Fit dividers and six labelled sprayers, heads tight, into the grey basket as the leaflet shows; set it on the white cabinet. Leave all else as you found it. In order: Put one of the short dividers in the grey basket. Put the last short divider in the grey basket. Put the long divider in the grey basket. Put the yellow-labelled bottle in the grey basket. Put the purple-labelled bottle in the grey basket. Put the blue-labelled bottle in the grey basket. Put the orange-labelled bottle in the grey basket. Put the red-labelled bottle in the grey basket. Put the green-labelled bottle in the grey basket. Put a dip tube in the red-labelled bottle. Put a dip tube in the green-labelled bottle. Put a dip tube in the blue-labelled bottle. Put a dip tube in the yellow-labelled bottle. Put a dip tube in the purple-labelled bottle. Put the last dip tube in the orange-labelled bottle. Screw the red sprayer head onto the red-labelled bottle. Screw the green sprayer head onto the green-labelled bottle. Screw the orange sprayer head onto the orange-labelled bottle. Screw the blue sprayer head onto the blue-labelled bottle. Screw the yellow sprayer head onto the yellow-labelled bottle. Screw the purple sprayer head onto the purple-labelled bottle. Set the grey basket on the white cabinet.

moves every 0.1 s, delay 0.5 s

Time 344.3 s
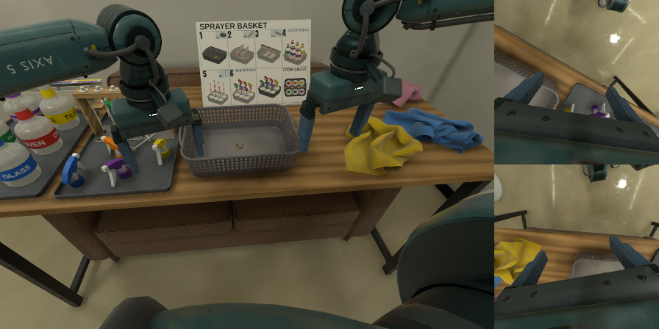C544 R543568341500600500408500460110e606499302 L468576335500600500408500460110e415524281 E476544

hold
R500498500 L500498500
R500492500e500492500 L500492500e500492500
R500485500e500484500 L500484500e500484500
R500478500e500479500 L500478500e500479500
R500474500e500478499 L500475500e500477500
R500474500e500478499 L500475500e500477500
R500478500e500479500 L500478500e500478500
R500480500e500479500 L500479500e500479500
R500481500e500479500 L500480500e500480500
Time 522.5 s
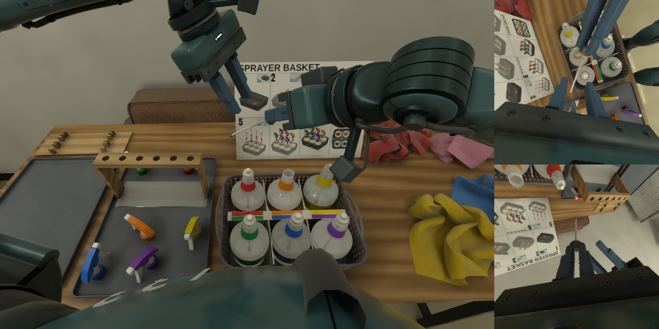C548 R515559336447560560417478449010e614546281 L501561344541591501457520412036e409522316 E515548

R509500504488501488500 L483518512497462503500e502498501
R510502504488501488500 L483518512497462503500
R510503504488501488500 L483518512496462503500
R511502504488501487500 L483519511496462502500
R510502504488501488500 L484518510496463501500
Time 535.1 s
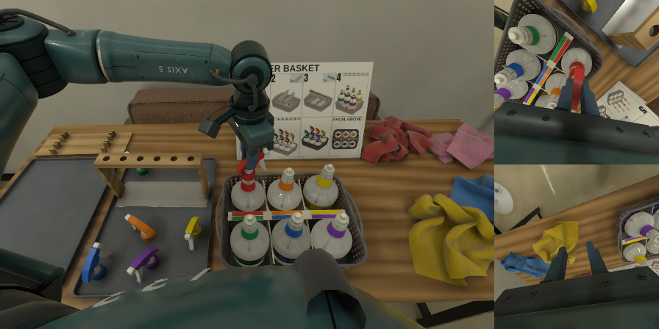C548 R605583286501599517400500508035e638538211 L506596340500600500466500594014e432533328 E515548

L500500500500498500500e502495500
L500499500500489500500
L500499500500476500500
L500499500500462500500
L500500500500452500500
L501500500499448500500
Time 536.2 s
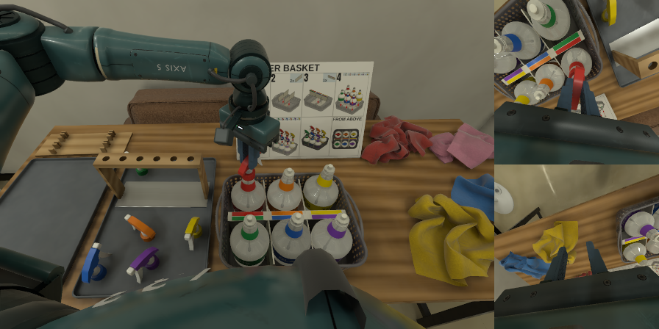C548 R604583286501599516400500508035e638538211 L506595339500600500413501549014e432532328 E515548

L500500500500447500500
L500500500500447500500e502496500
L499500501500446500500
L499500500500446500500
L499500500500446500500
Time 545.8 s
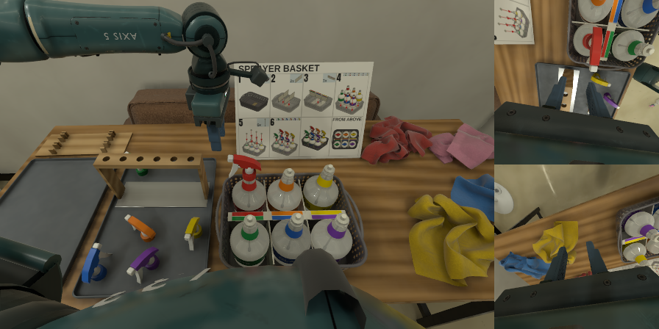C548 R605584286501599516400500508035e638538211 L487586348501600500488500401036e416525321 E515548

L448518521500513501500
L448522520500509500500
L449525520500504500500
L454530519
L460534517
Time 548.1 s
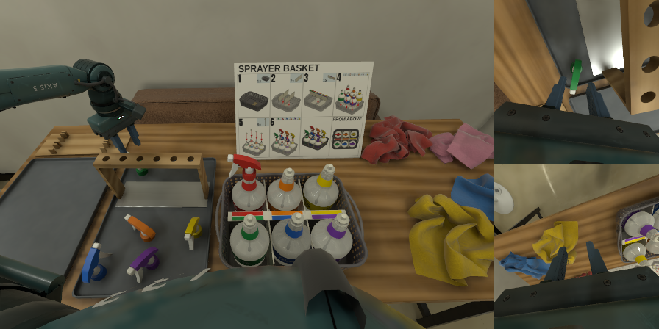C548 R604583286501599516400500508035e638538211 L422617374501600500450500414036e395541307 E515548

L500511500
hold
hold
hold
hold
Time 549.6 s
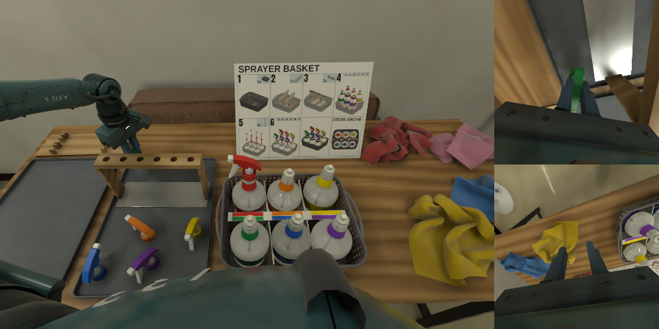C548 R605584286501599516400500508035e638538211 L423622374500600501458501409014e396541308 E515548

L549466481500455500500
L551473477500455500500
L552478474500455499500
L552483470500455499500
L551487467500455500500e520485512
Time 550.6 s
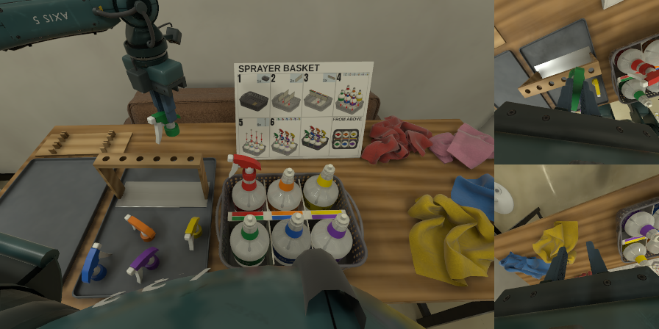C548 R604583286501599516400500508035e638538211 L465578357500600501588501452014e403524312 E515548

L538505450500455499500
L533514451500462499500e534486508
L527521456499471499500
L518527470499481499500
L509527484499491500500
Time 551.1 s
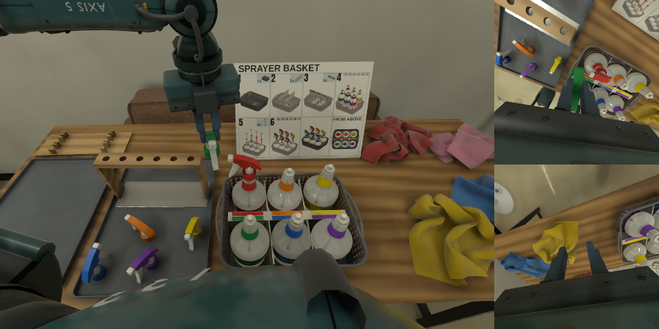C548 R604583286501599516400500508035e638538211 L492575332499600501591500540014e420514320 E515548

L503517494
L501506499500499500500
hold
hold
L499500500500497500500
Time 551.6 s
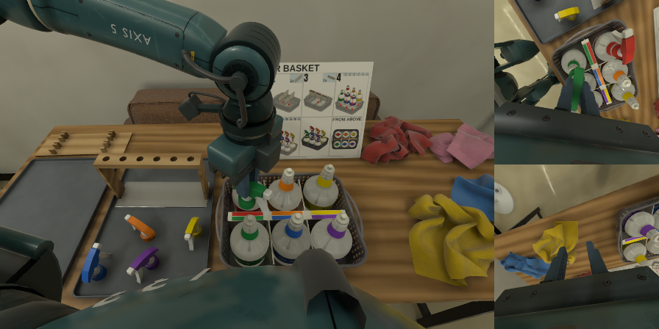C548 R604584286501599516400500508035e638538211 L506583311500600501559500581014e433511324 E515548

L499501499500494500500
L499504499500494500500
L500507499500495500500
L500509500
L500510500
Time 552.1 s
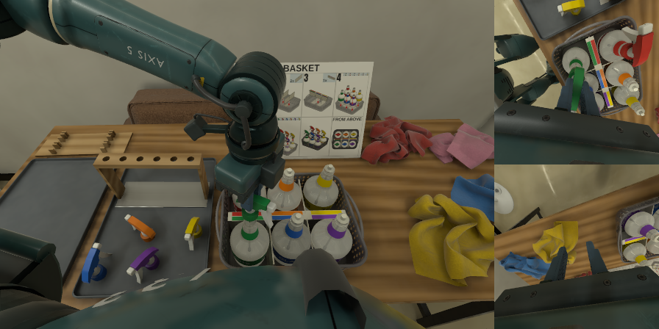C548 R604584286501599516400500508035e638538211 L507588309500600500556500583014e436512325 E515548

L500510500
L500510500
L500509500
L499510500
L498512500
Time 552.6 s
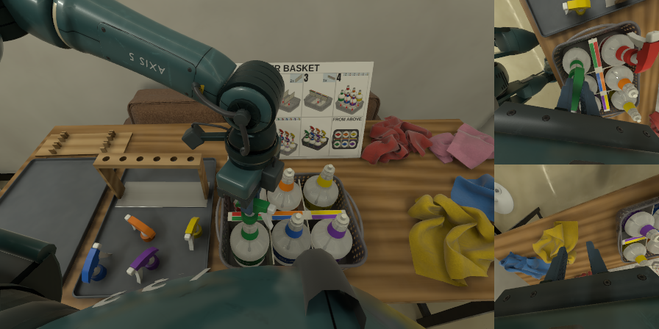C548 R604584286501599516400500508035e638538211 L507591309500600500549500587014e437514325 E515548

L498514501499502501500
L498515501499511501500
L498516500500524502500
L498517500500539502500e506507503
L498515501500549501500
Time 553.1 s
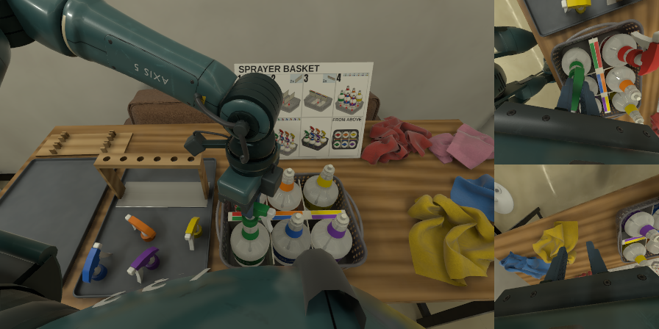C548 R605584286501599517400500508035e639538211 L507593309500600500549499587014e437515326 E515548

L498509502500553500500
L498509502500554500500
L499509502500554501500
L499509502501555500500e503505501
L499509502501555500500
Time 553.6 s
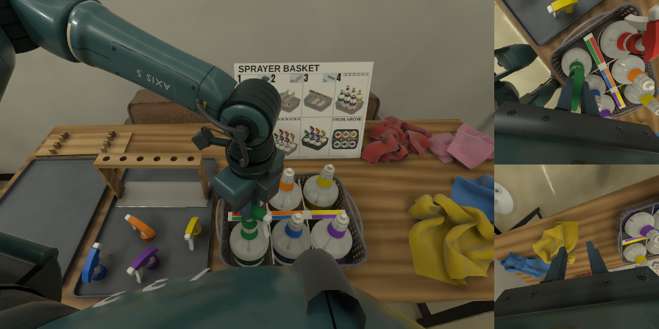C548 R604584286501599517400500508035e638538211 L507595309500600500581500559014e437517326 E515548

L499509503500554500500
L500509503500554500500
L500509502501554499500
L500509502501555499500e501505501
L500509502500555499500e500505501
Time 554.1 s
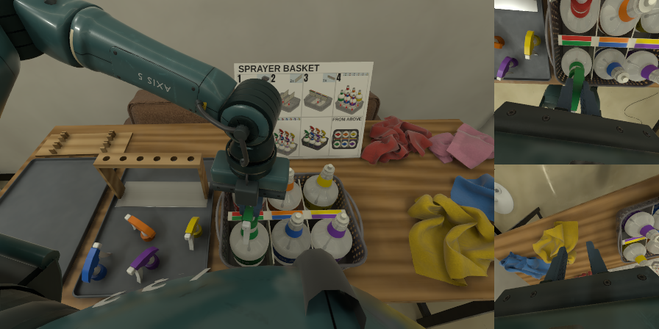C548 R604583286501599517400500508035e638538211 L507595309500600500593500464014e436519327 E515548

L501509502500554499500e499507502
L501509502500554499500e499508502
L501509502500554498500e499508501
L501509501499554498500e499508501
L501509501499555499500e499508502
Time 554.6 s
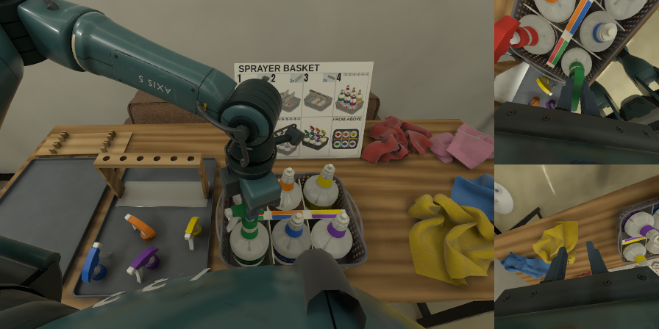C548 R605583286501599517400500508035e639538211 L507595310500600500519500402014e436521328 E515548

L501509500499555498500e499508501
L500509500499555498500e497509501
L500509500499554499500e500507501
L500509500498554499500
L500509499498555499500
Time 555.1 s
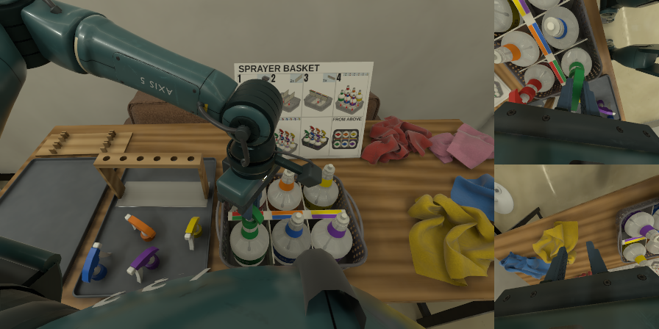C548 R605583286501599517400500508035e638538211 L507596310499600500428499431014e436523328 E515548

L500509499498555499500
L500509499498554500500e499507502
L499509499498554500500e500505501
L499509499498555500500e499506501
L498509499498555500500e499508501
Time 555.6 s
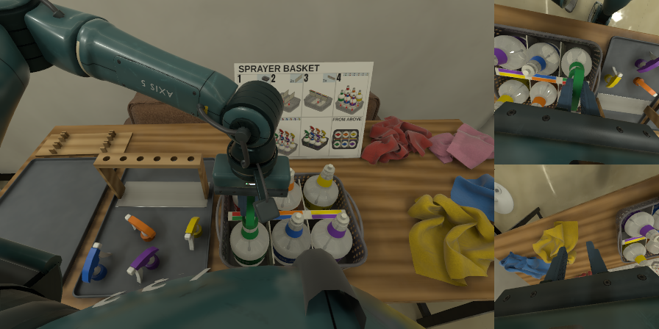C548 R605583286501599517400500508035e638538211 L507596310500600500403500524014e436524328 E515548

L498509500498551501500e501507501
L498509500499533501500e501505501
L499509500499512501500
hold
hold
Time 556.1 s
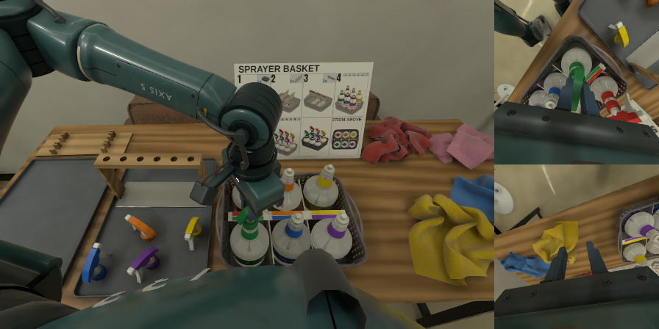C548 R605584286501599517400500508035e638537211 L507596309500600500469500595014e435526328 E515548

L499503500
L499499500499498500500
L500498499499488500500
L500498499500476501500
L501498500500463501500
L501499500500452500500e501494499
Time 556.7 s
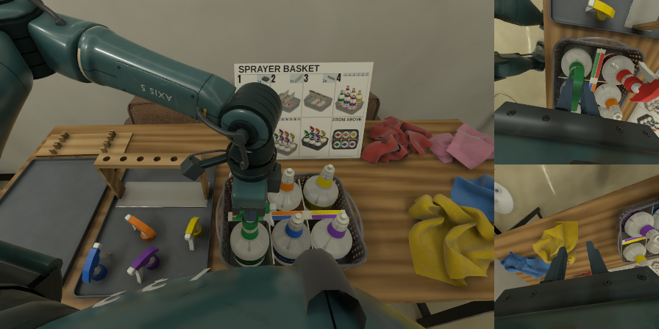C548 R605584286501599517400500508035e638538211 L507596309500600500507500600014e435526328 E515548

L501500500500447500500
L500500500500446500500
L501500501500446500500
L501500501500446500500e501495499
L501500501500446500500
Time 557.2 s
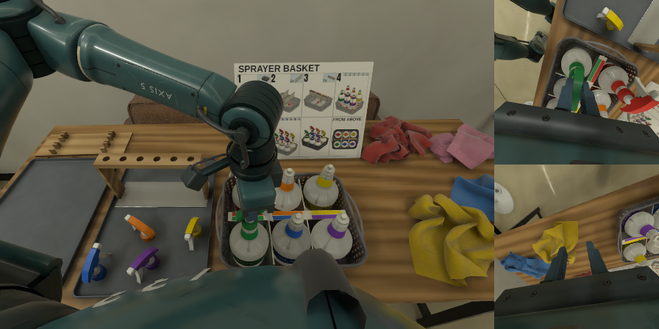C548 R604583286501599516400500508035e638538211 L507596309500600499465500594014e436525328 E515548

L500500500500447500500
L500500500500447500500
L500500501500447500500e501495499
L500500501500446500500
L500500500500446500500
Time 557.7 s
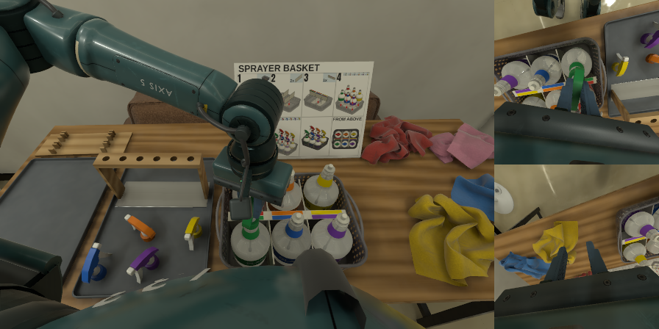C548 R604583286501599516400500508035e638538211 L507595309500600500402500520014e436522327 E515548

L499500500500446500500
L499500501500446500500e500495499
L499500501500447500500
L500500500500446500500
L500500500500446500500e501494499
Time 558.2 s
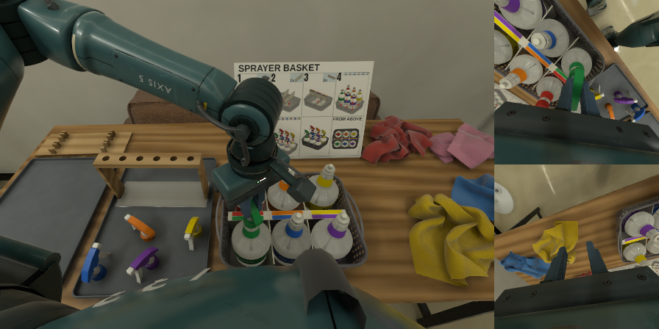C548 R604583286501599516400500508035e638538211 L507595310501600500424501436014e436521327 E515548

L499500500500446500500
L499500500500446500500
L499500500500447500500e501495499
L500500500500446500500
L500500499499446500500
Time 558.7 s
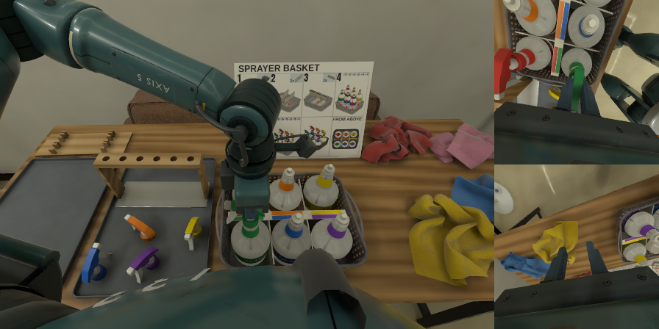C548 R604583286501599516400500508035e638538211 L507595310501600501513501401014e436520327 E515548

L500500499499446500500e502493498
L499500500500446500500
L500500500500446501500
L500500499500446500500
L500500499500446500500e503492498
